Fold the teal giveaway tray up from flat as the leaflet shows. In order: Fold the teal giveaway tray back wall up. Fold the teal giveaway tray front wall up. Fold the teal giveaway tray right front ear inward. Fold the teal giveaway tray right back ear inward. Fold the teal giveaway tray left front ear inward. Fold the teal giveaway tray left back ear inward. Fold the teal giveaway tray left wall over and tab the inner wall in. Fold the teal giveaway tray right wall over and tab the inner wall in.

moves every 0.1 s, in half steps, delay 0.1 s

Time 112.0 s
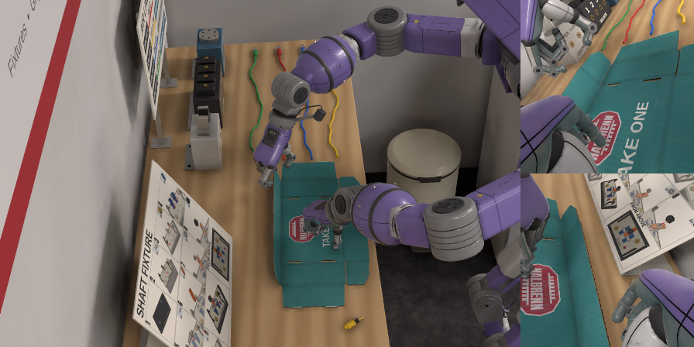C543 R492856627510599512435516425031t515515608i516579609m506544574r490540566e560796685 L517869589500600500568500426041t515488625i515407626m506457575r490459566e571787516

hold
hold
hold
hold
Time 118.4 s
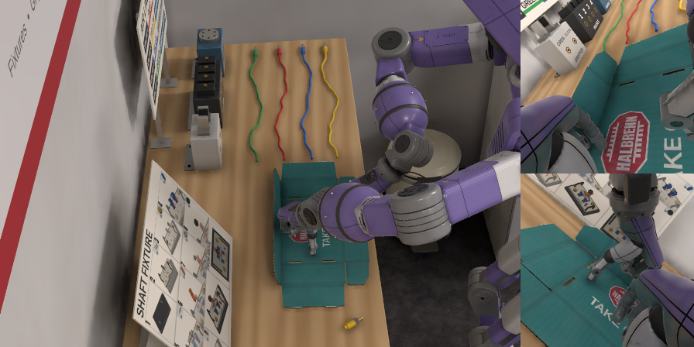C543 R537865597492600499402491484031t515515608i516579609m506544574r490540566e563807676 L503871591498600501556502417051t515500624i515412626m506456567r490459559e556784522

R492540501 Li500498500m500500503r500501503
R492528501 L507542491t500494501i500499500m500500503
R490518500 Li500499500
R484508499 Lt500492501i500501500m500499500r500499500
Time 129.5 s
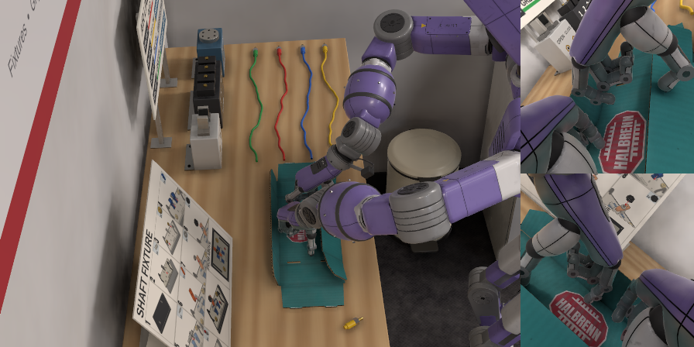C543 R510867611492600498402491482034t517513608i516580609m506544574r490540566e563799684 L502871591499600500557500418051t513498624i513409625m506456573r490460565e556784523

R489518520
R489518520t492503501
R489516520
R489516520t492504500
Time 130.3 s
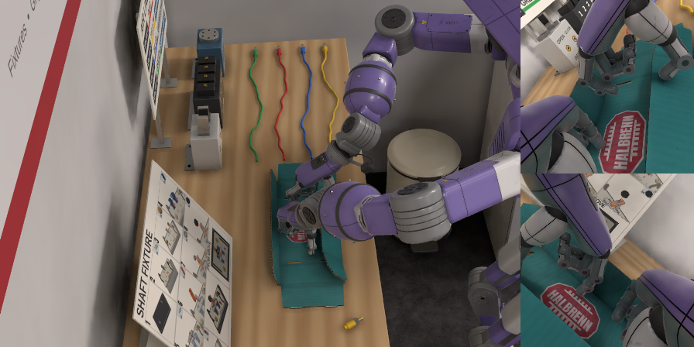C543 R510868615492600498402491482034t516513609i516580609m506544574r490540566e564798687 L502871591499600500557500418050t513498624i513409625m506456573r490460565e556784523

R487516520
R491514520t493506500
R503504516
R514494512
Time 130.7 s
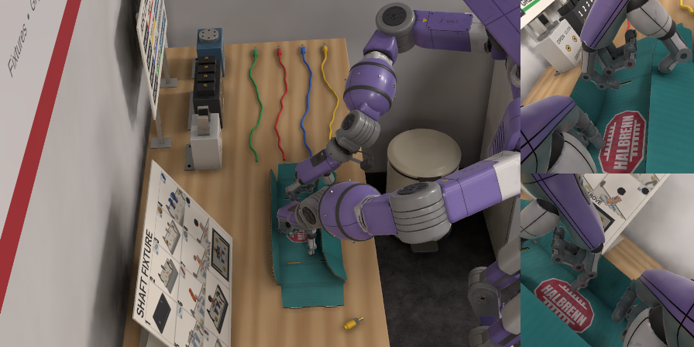C543 R511867617492600498402491483033t513514608i516580609m506544574r490540566e565797689 L502871591499600500557500418051t513498624i513409625m506456573r490460565e556784523

R521488507t498505500
R526484500t501502500
R528484500t502501499
R530482499t503500499
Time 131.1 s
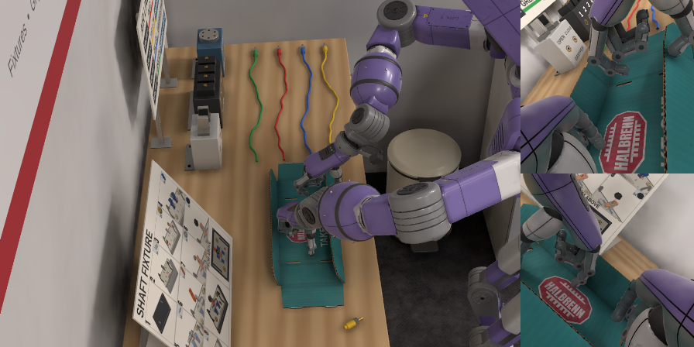C543 R516864619491600499402491482029t510517609i516580609m506544574r490540566e566796693 L502871591499600500557501418051t514499624i513410625m506456573r490460565e556784523

R528470500t504500499e506476513
R523460502500498498500t504499500e506466513
R513474518501486494500t503498500
R506492538503474491500
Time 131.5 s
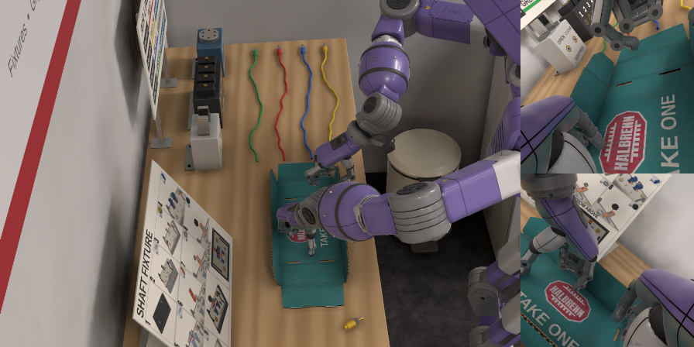C543 R522856619491600498402491480030t514517608i516580609m506544574r490540566e568791696 L502871591499600500557501418051t514499624i513410625m506456573r490460565e556783523

R501498546503470491500t501498501
R501498546503470491500
R499498547503470491500t500499500
R499498543503472493500e527474532
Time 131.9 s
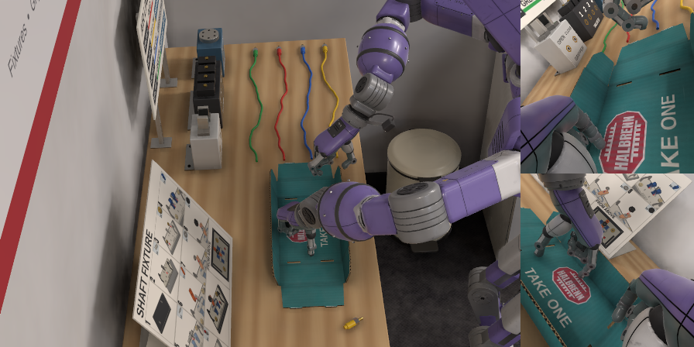C543 R524855629497600499409497459032t516515609i516580609m506544574r490540566e574787706 L502871591499600500557501418051t514499624i513410625m506456573r490460565e556784523

R498500527501482496500
hold
hold
hold
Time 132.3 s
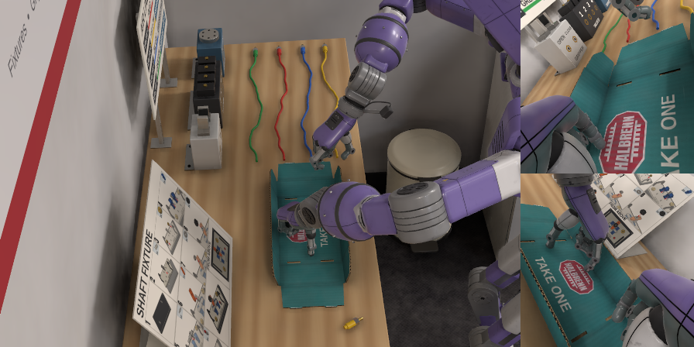C543 R524855634500600500414500449032t516515608i516580609m506544574r490540566e578783710 L502871591499600500557501418051t514499624i513410625m506456573r490460565e556784523

R496502501t499494508i499505508 L511540492
R496508501t500491514i500509515 L511538492
R494536501t501492513
R494564499t500496507i500503506
R494570499i500500501
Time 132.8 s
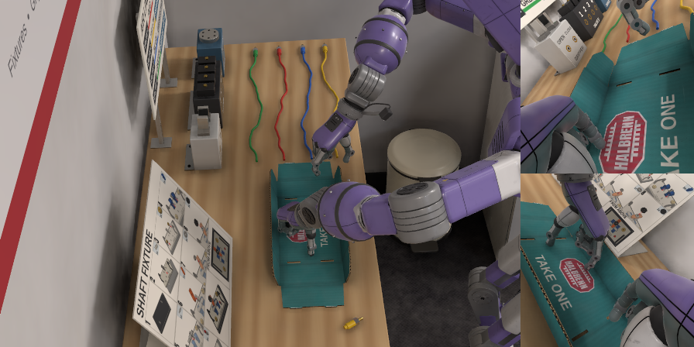C543 R524858634500600500414500449045t516506621i515589623m506544574r490540566e578785710 L502871591499600500557501418051t514499624i513410625m506456573r490460565e556783523

R488560500e493534491
R462538504t500499500e485512482
R436514504
R430502491t499499500
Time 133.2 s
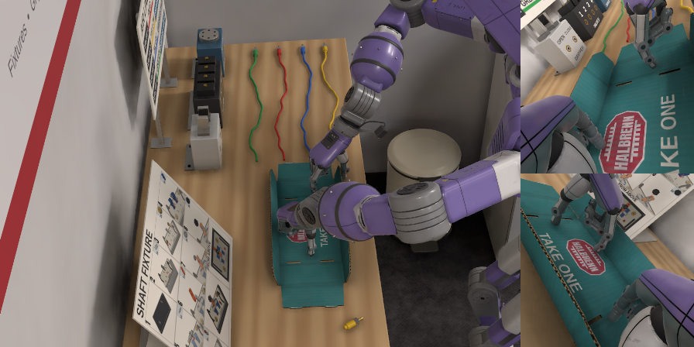C543 R520870635500600500414500449046t515505623i515589624m506544574r490540566e575792707 L502871591499600500557501418051t514499624i513410625m506456573r490460565e556784523

R433500476
R445502462
R458502450
R471502446500510500500e473506448
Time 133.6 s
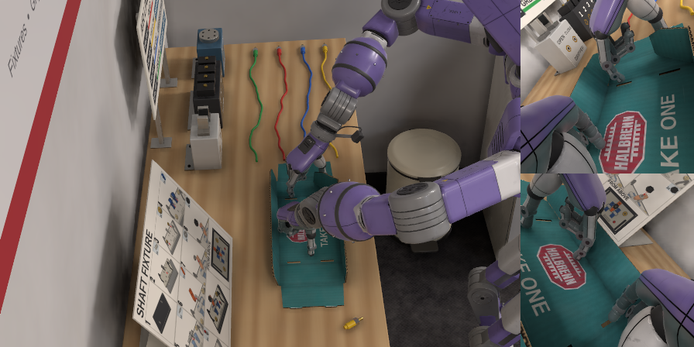C543 R507870630500600500414500449048t515504623i515589624m506544574r490540566e569792698 L502871591499600500557501418051t514499624i513410625m506456573r490460565e556784523

R485502446500520500500e478506451
R498502450500526500500e486510462
R510504458500528500500t500501500e489512467
R519504467500526502500e492508477
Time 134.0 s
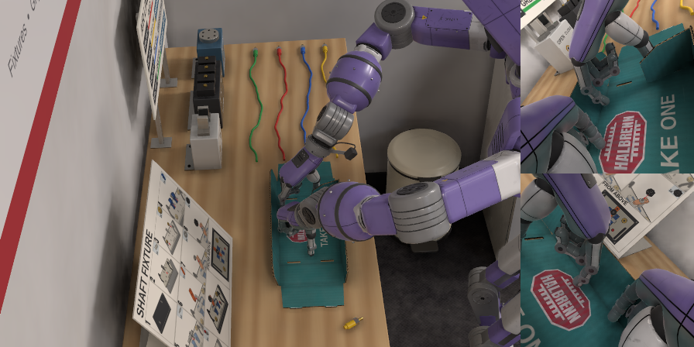C543 R504870619500600500408500461047t514504623i515589624m506544574r490540566e564794687 L502871591499600500557501418051t514499624i513410625m506456573r490460565e556783523

R524502474500520502500
R525502480500510500500
R518498485t501500499
R490484502500496500500
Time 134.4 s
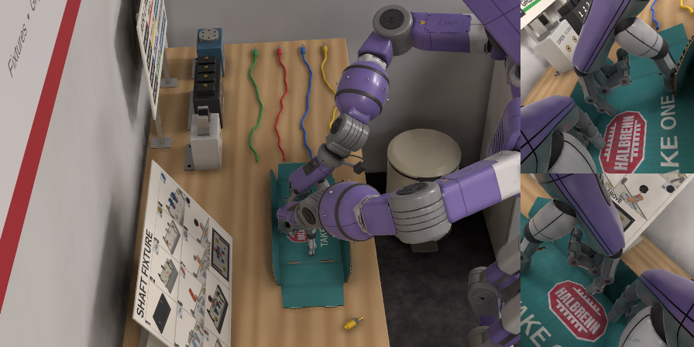C543 R509870613500600500403499474046t513505623i515589624m506544574r490540566e563795684 L502871591499600500557501418051t514499624i513410625m506456573r490460565e556784523

R460462516500488500500t500499499
R452438528500480498500t499499500
R457424535500476498500t501499501e510446527
R463448550
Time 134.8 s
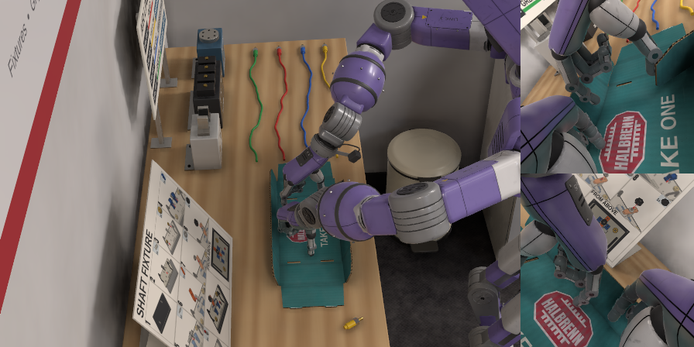C543 R505864614500600500405500469046t514505622i515589624m506544574r490540566e563790686 L502871591499600500557501418051t514499624i513410625m506456573r490460565e556783523

R470484566500500500500
R473502575500508500500
R473504575500508500500
R473502573500508500500e515498528
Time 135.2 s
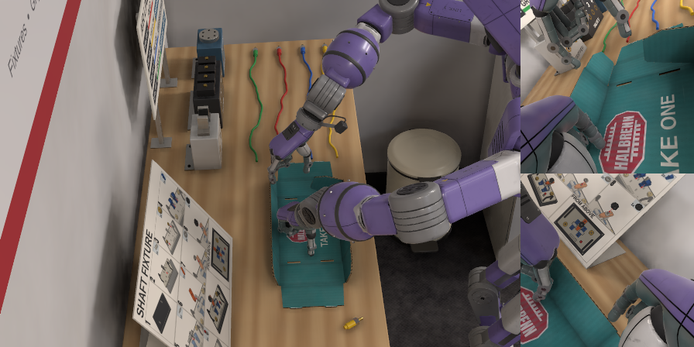C543 R498855629500600500407500463047t515504623i515589624m506544574r490540566e567786694 L502871591499600500557501418051t514499624i513410625m506456573r490460565e556784523

R476508567500508500500e514498524
R485534543
R494566513502502498500
R498574502
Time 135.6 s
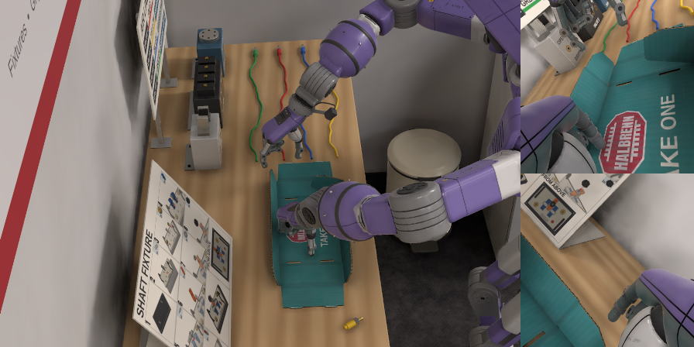C543 R494856642499600499405499468047t515504623i515589624m506544574r490540566e570787699 L502871591499600500557501418051t514499624i513410625m506456573r490460565e556783523

R500562500
R500536500
R498514498
hold
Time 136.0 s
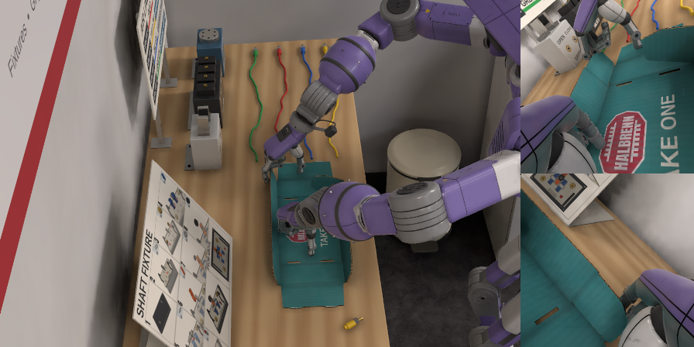C543 R494869643500600500405501468047t515504623i515589624m506544574r490540566e569795697 L502871591499600500557501418051t514499624i513410625m506456573r490460565e556783523

hold
R530502507500488500500e514490526
R559502513500476500500e528484548
R566506506500470498500
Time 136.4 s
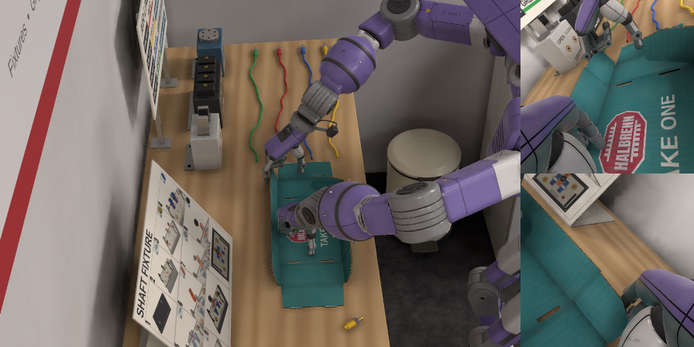C543 R495870643500600500406500467047t515504623i515589624m506544574r490540566e570794699 L502871591499600500557501418051t514499624i513410625m506456573r490460565e556783523

R555504487500470498500
R542502471500470498500
R532502458500470498500
R516502449500470500500
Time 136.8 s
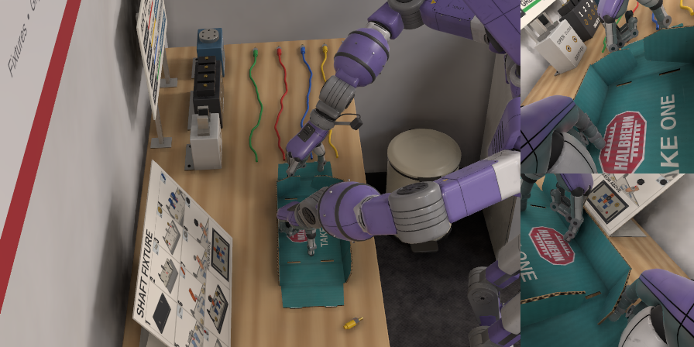C543 R508870642500600500415500447048t515504623i515590624m506544574r490540566e574792706 L502871591499600500557501418051t513499624i513410625m506456573r490460565e556783523

R501502445500470500500e477494467
R484504450500474498500e473496460
R473502456500478498500
R467502461500484500500
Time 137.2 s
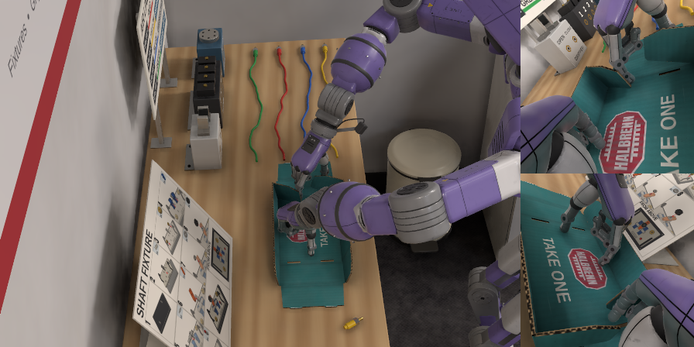C543 R511870630500600500431500428047t515504623i515589624m506544574r490540566e570791700 L502871591499600500557501418051t513499624i513410625m506456573r490460565e556784523

R467502469500492500500
R468502477
R476498488
R505482505
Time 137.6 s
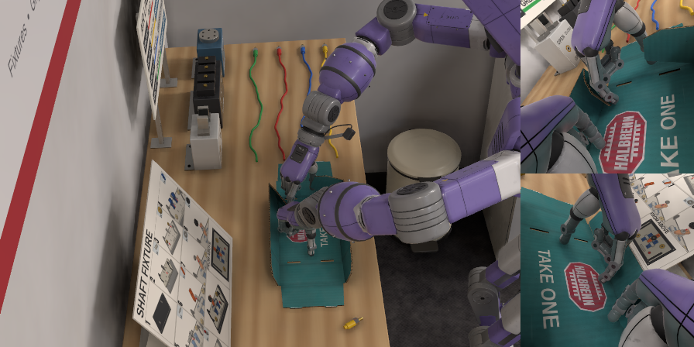C543 R504870623500600500436500423047t515504623i515589624m506544574r490540566e566795692 L502871591499600500557501418051t513499624i513410625m506456573r490460565e556784523

R532466521
R536458525500504500500e521452541
R528456522500510500500
R521456519500512500500
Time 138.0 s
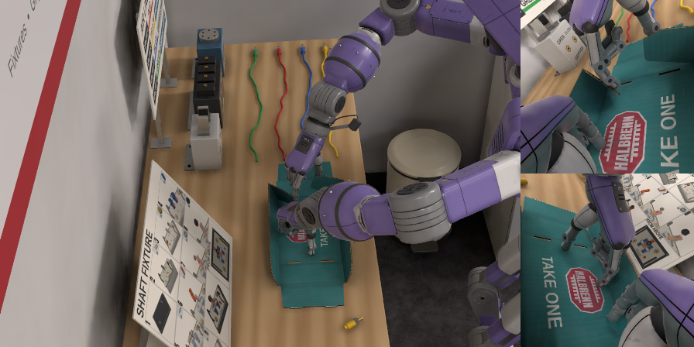C543 R509863626500600500435500424047t515504623i515589624m506544574r490540566e569789698 L502871591499600500557501418051t513499624i513410625m506456573r490460565e556784523

R519458515500514498500
R508472501498520498500
R499484484496528501500
R496490474494532503500
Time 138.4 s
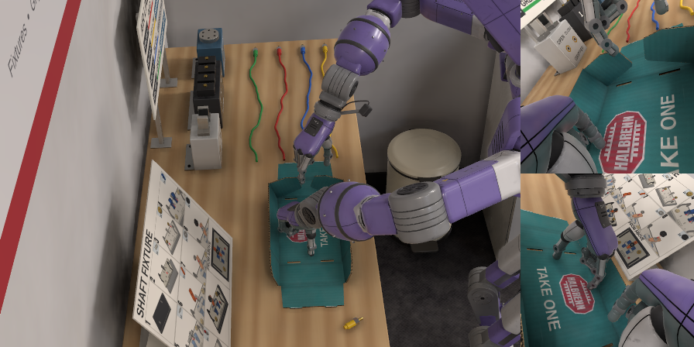C543 R513854629499600499427499432047t515504623i515589624m506544574r490540566e572781702 L502871591499600500557501418051t513499624i513410625m506456573r490460565e556784523

R496490472492532503500e492500487
R496492474492532503500e492504487
R496492474492532503500
R496492472492532503500
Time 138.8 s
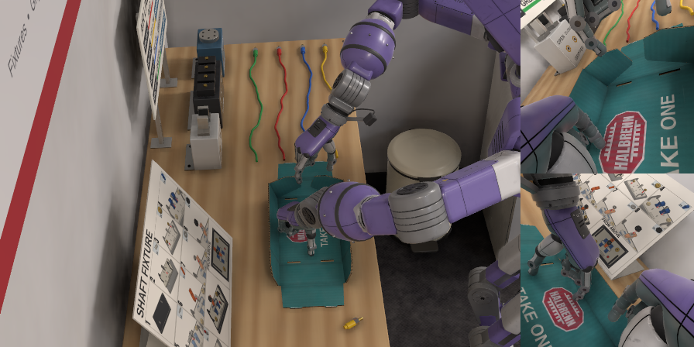C543 R513852623496600495413494452047t515504623i515589624m506544574r490540566e571781700 L502871591499600500557501418051t514499624i513410625m506456573r490460565e556783523

R496492474494532503500
R496490474495532505500
R496490474493532505500
R496490474492532503500e483504466
